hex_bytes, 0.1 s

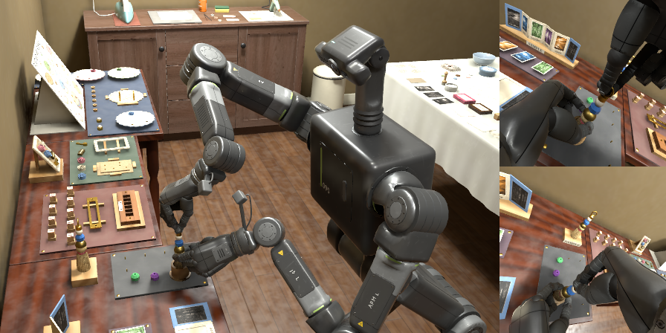R -137 757 1069, 0 100 0, -99 0 16, 0, tips 14 42 124, 22 43 123, 6 51 125, -10 42 59, -21 40 53. L -128 835 1071, -70 50 51, 59 0 81, 8, tips 16 -31 124, 16 -63 125, 6 -45 62, -10 -43 56, -22 -42 51. Base. Camera 1708, 2 48 88, 100 -4 0

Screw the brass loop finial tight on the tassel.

8068038007F780E9DEFFF7FE80F7FF8017F37F48008008007F48087F1800800800800800800800800800FFF800800800800800800800800800800800800800800800800800800
